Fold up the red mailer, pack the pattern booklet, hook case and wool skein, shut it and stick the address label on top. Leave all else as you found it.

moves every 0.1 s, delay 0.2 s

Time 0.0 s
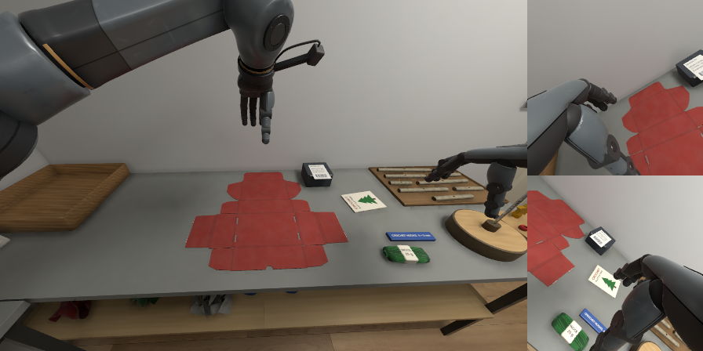C535 R610565319501600501482500598096t517487622i529606624m506607625r482607621e624580234 L500541351500600500518500402096t517513622i529394623m506393625r482393621e428515284 E490535

hold
R500497500 L500497500
R500491500e500491500 L500491500e500491500
R500483500e500483499 L500483500e500482500
R500476499e500478501 L499477499e500478500
R499475499e501477502 L499475499e501478500
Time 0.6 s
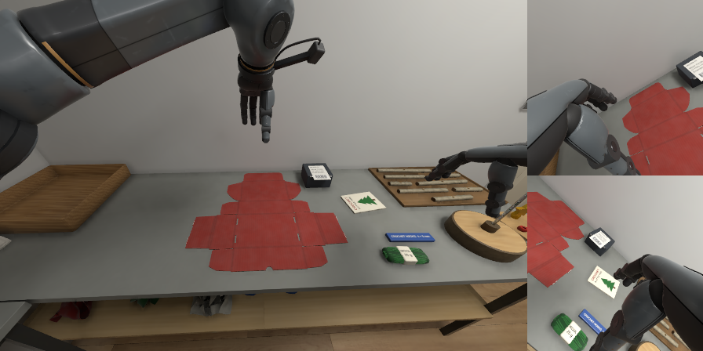C535 R610564319501600501482500598096t517487622i529606624m506607625r482607621e624581234 L500541351500600500517500402096t517513622i529394623m506393625r482393621e428516284 E490535

R499476500e501477501 L500475500e501478500
R500479500e500479500 L500479500e500479500
R501481500e500480499 L500482500e499480500
R500485500e499483498 L500485500e499481501
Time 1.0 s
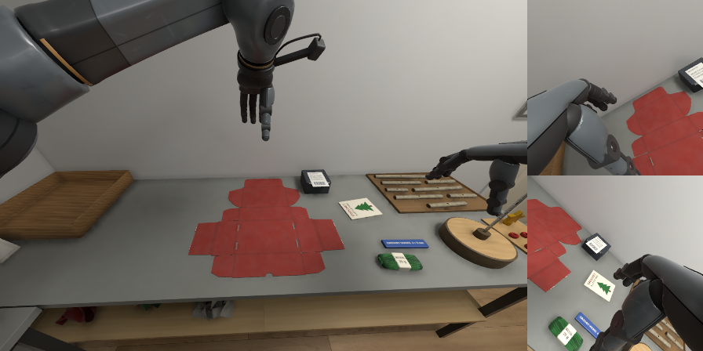C535 R610563319501600501482499598096t517487622i529606624m506607625r482607621e624581235 L500539351500600500517500402096t517513622i529394623m506393625r482393621e429516284 E490535

R499492500e499490497 L500492500e499489501
hold
hold
hold
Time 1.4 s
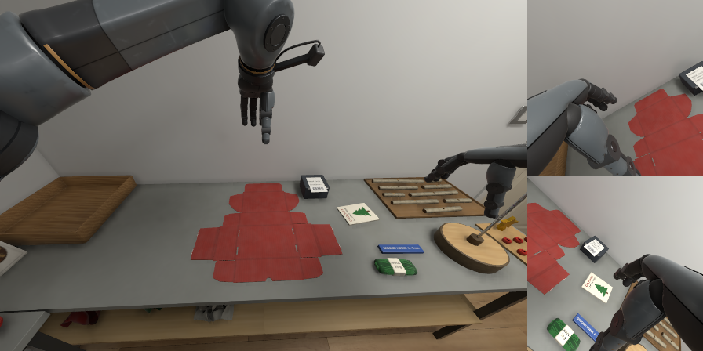C535 R610565319501600501482499598096t517487622i529606623m506607625r482607621e624580234 L500541351500600500517500402096t517513622i529394623m506393625r482393621e428515284 E490535

hold
hold
B493500496
B479500489
B464501480
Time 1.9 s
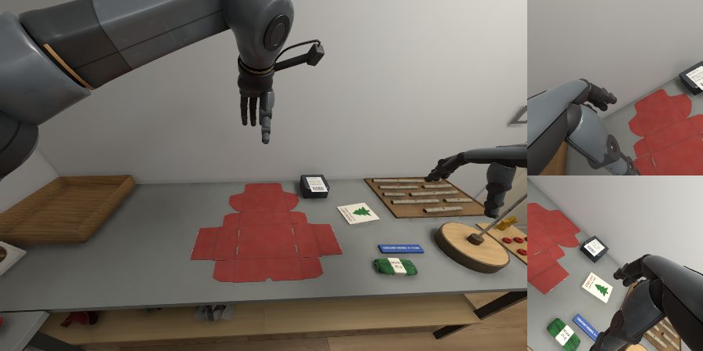C535 R610565319501600501482499598096t517487622i529606623m506607625r482607621e624580234 L500541351500600500518500402096t517513622i529394623m506393625r482393621e428515284 E490535

B453501473
R503498491 B449501472
B453501475
B462501480
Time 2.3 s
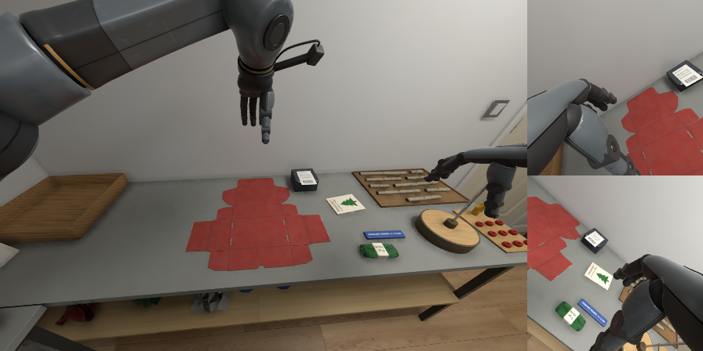C536 R610565319501600500482500598096t517487622i529606623m506607625r482607621e624580233 L500541351500600499517499402096t517513622i529394623m506393625r482393621e428515283 E490535

R497501506 B478500489
L497503506
R498501506
hold
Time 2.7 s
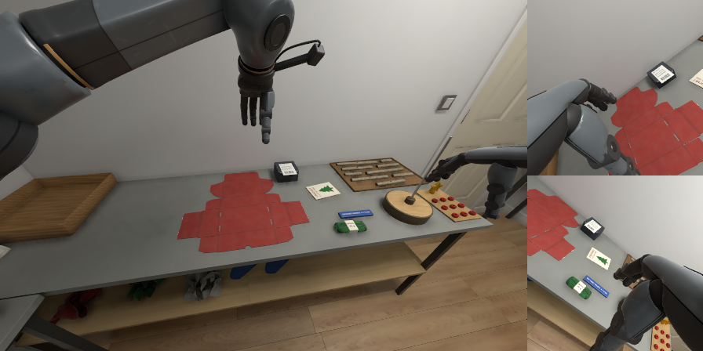C535 R610565319500600501482499598096t517487622i529606623m506607625r482607621e623581235 L500540351499600500517501402096t517513622i529394623m506393625r482393621e428515286 E490535

hold
hold
hold
hold
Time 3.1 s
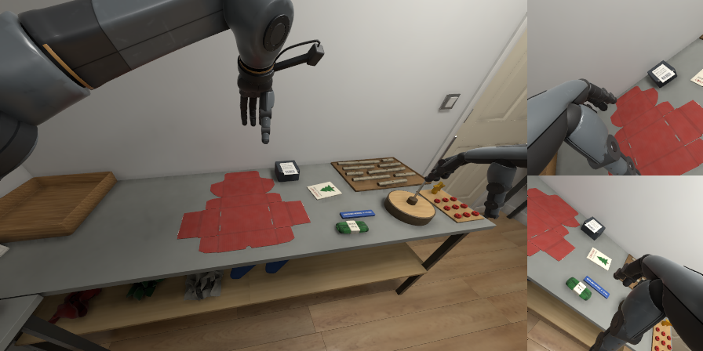C536 R610565319501600500482500598096t517487622i529606623m506607625r482607621e624580233 L500541351500600500518500402096t517513622i529394623m506393625r482393621e428515283 E490535

hold
hold
hold
E503505
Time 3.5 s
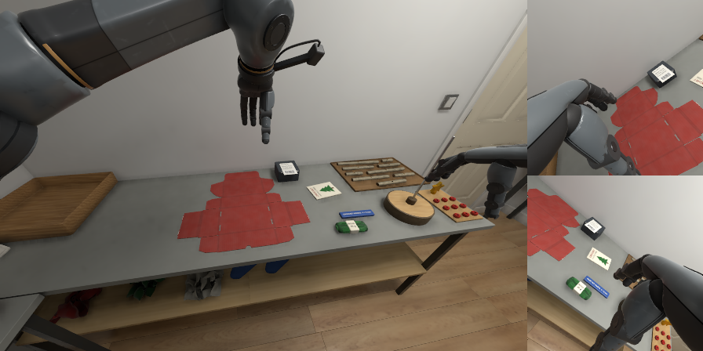C535 R610565319501600501482500598096t517487622i529606623m506607625r482607621e624580234 L500541351500600500517500402096t517513622i529394623m506393625r482393621e428515284 E490535

E516524
E531548
E541563
E536556
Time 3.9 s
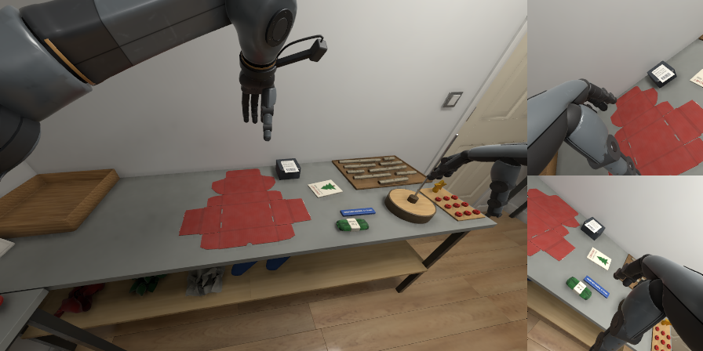C537 R611564317501600501484499599096t517487622i529606623m506607625r482607621e624580232 L502540351500600500516500401096t517513622i529394623m506393625r482393621e429514286 E491537

hold
hold
hold
hold
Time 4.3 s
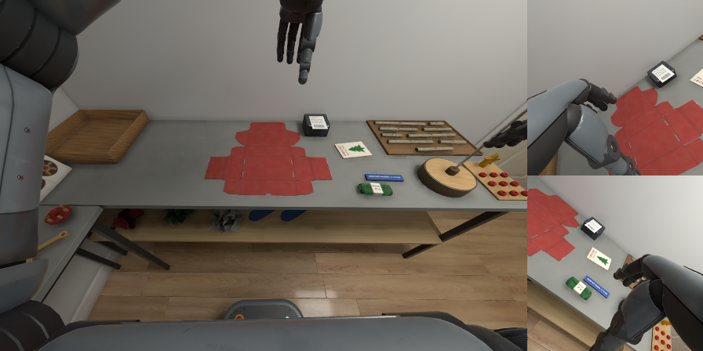C550 R624558302501600501499500600096t517487622i529606623m506607625r482607621e624574215 L521534352500600500501500400096t517513622i529394623m506393625r482393621e439509298 E499550

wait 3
Lt504498501i500498499
Lt530479502i501494497m500493499r500498499
Lt555450491i502478487m500482496r499488495
Lt554423471i504469480m500467487r498481491
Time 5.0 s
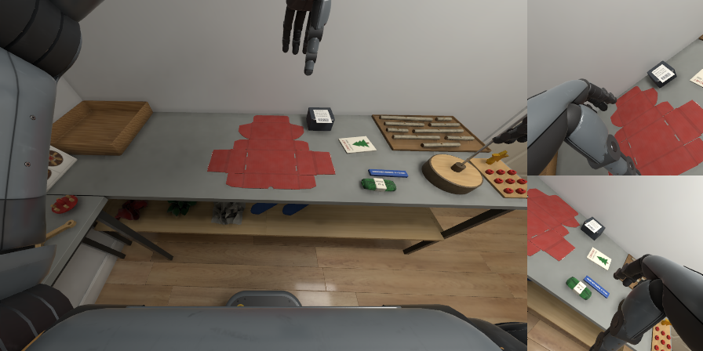C552 R625558301501600500500500600096t517487622i529606623m506607625r482607621e624573214 L523534352500600500500500400096t518512622i529394623m506393625r482393621e440508299 E500552

Lt521413455i503470478m500469484r497469480
Lt487431460m500479487r498480486
Li501494493m500487489r499489491
Li500500499m500492492r499493493
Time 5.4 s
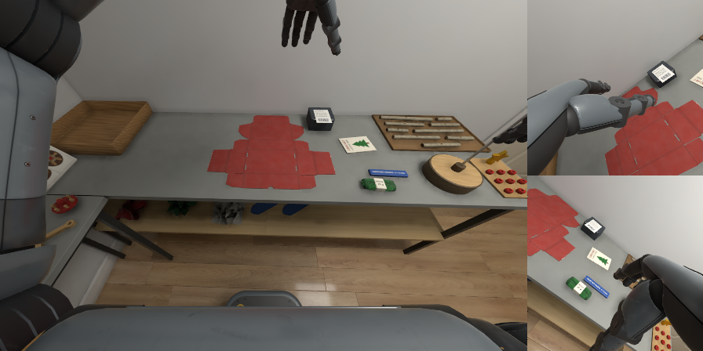C552 R625558301501600500500500600096t517487622i529606623m506607625r482607621e624573214 L523534352500600500500500400056t583437597i532366606m506361613r480372611e440508299 E500552

Lt493495498m500495495
Rt504502501i500502499 Lt496497500i501495494
Rt530521502i501506497m500507499r500502499
Rt555551492i502522487m500517496r499512495 Lt498499500
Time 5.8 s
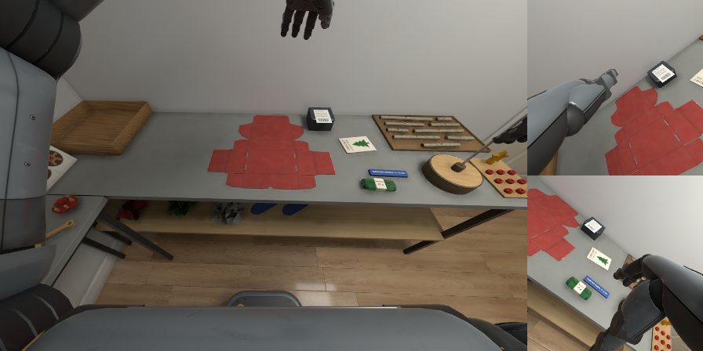C552 R625558301501600500500500600096t517487622i529606623m506607625r482607621e624573214 L523534352500600500500500400026t560398574i533364604m506348602r478357598e440508299 E500552

Rt555577471i503531480m500533487r498520491 Lt501500500
Rt521587455i503530478m500532484r497531480 Lt501500500
Rt487569460m500522487r498521485 Li500501500
Ri501506493m500513489r499511491 Lt498500500
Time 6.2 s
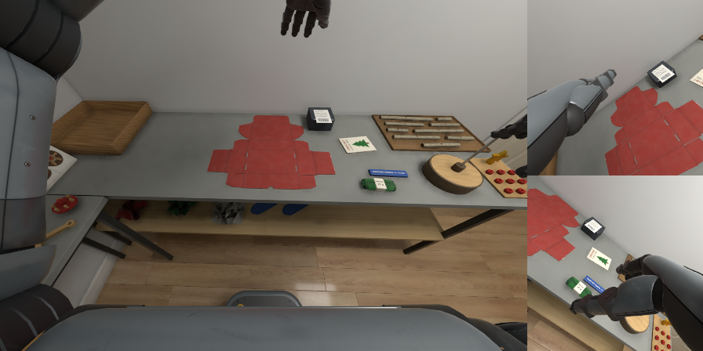C552 R625558301501600500500500600075t573533614i531623615m506626620r481619616e624573214 L523534352500600500500500400027t559397574i533360600m506347601r478356597e440508299 E500552

Ri500500499m500507492r499507493 Li500497496
Rt493505498m500504495 Lt499500500
Rt496502499i501505494
L502502498499500498500
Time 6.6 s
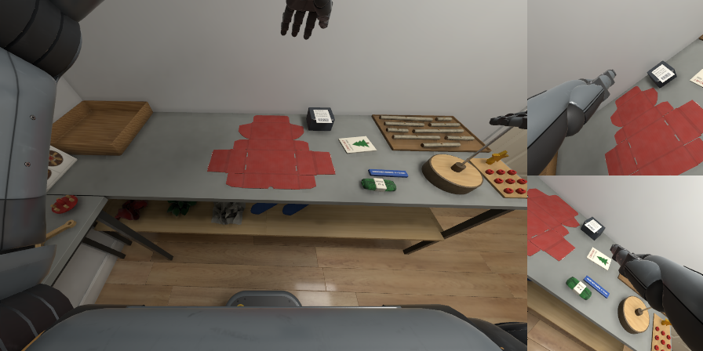C552 R625558301501600500500500600027t562601575i533638603m506651604r479641601e624573214 L523534352500600500500500400026t558397574i533362603m506347601r478356597e440508299 E500552

Rt499500500 L506505496497501495500
Rt499501500 L510508493494501492500
Ri500499500 L514511489491501488500e496508504
Ri500503496 L518512485488501485500e494510504
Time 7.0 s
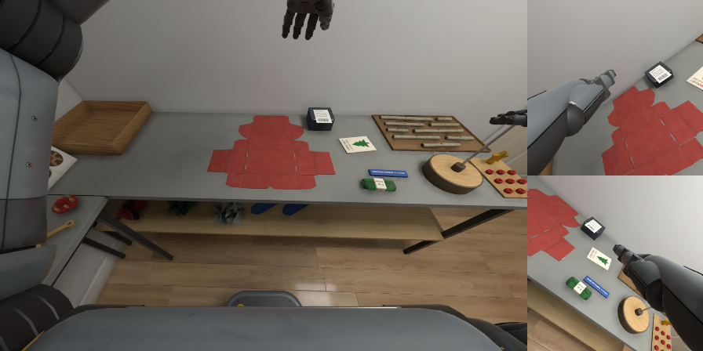C551 R625558301501600501500499600027t559603574i533640600m506653601r478644597e624573214 L524535351503600498499498400027t558397574i533360600m506347601r478356597e439509300 E500552

L521511482485500481500e492514506
L524508479482499478500e490518507
L525504476478498475500e489522508
Ri500499500 L524499475474496472500i500501500e488525508
